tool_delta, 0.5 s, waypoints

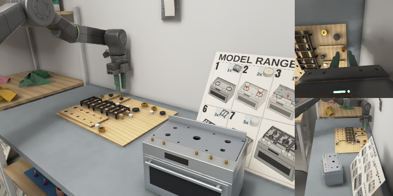R -137 334 1020, 0 100 0, 62 0 79, 27. Base. Camera 393, -1 36 93, 100 4 0

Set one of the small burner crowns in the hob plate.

R499499531500500500500 B500500500
